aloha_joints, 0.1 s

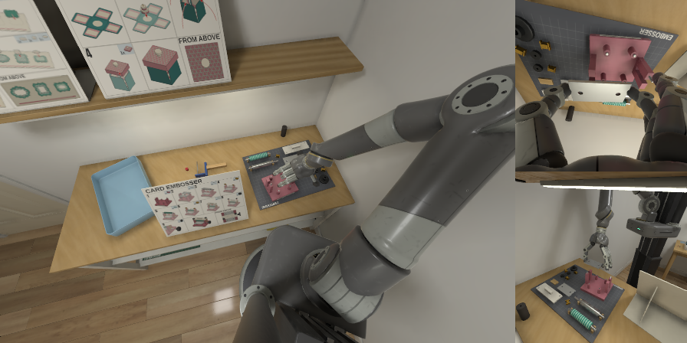R joints 23 42 40 133 -100 15 -38, 483 162 178, 20 24 -95, -71 70 2, 99, tips 0 -64 176, 30 95 176, 0 58 178, -30 94 176. Torso joints 925. Base. Head 20 61. Camera 2 180 977, 46 17 -87, 35 -94 0
[0.399, 0.732, 0.703, 2.316, -1.741, 0.265, -0.669, 0.65, 0.000, -0.064, 0.176, 0.030, 0.095, 0.176, 0.000, 0.058, 0.178, -0.030, 0.094, 0.176, 0.925, 0.000, 0.000, 0.000, 0.352, 1.058]

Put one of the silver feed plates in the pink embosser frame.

[0.443, 0.788, 0.785, 2.387, -2.000, 0.374, -0.469, 0.55, 0.000, -0.053, 0.176, 0.030, 0.095, 0.176, 0.000, 0.040, 0.177, -0.030, 0.094, 0.176, 0.925, 0.000, 0.000, 0.000, 0.352, 1.058]
